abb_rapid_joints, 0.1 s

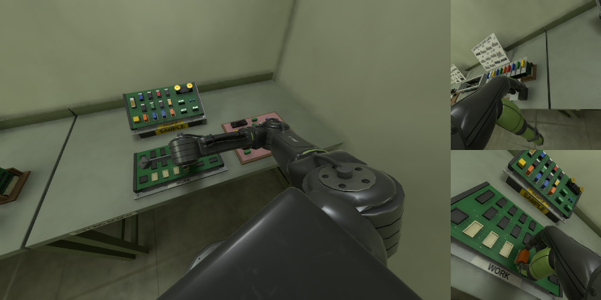R joints 56 34 -70 124 29 -106 89, 430 -113 39, -1 2 -100, 96 -28 -2, 12, tips 15 29 124, 15 66 125, 7 45 62, -10 43 55, -22 41 51. L joints 66 73 -33 116 71 -99 42, 438 380 262, -1 -1 -100, -98 -20 1, 96, tips 15 12 123, 21 -106 124, 4 -106 125, -13 -107 122, -28 -104 102. Torso joints 372. Base. Head -36 51. Camera 83 -44 523, 51 -38 -77, -59 -80 0
T_ROB_R: MoveAbsJ [56.0,34.3,-70.1,124.5,29.0,-106.1,88.7], vmax, fine, tool0;
T_ROB_R: g_MoveTo 11.9;
T_ROB_R: Set_thumb [14.8,28.7,124.5];
T_ROB_R: Set_index [14.8,66.5,125.2];
T_ROB_R: Set_middle [6.6,44.8,62.4];
T_ROB_R: Set_ring [-10.1,43.4,55.4];
T_ROB_R: Set_little [-21.8,41.4,50.7];
T_ROB_L: MoveAbsJ [66.5,73.5,-32.7,115.7,71.0,-98.6,42.5], vmax, fine, tool0;
T_ROB_L: g_MoveTo 96.0;
T_ROB_L: Set_thumb [15.0,12.0,123.1];
T_ROB_L: Set_index [21.1,-105.6,124.2];
T_ROB_L: Set_middle [4.0,-106.2,125.3];
T_ROB_L: Set_ring [-12.5,-106.9,121.5];
T_ROB_L: Set_little [-28.1,-104.4,102.2];
Set_torso [371.9];
Set_base [0.0,0.0,0.0];
Set_head [-36.5,50.7];

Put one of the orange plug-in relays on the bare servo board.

T_ROB_R: MoveAbsJ [56.2,34.3,-69.8,124.5,29.4,-106.3,88.6], vmax, fine, tool0;
T_ROB_R: g_MoveTo 13.5;
T_ROB_R: Set_thumb [14.9,26.6,124.5];
T_ROB_R: Set_index [14.8,68.4,125.1];
T_ROB_R: Set_middle [6.6,44.8,62.3];
T_ROB_R: Set_ring [-10.4,42.8,55.5];
T_ROB_R: Set_little [-21.1,40.6,51.4];
Set_base [-0.2,-0.1,0.0];
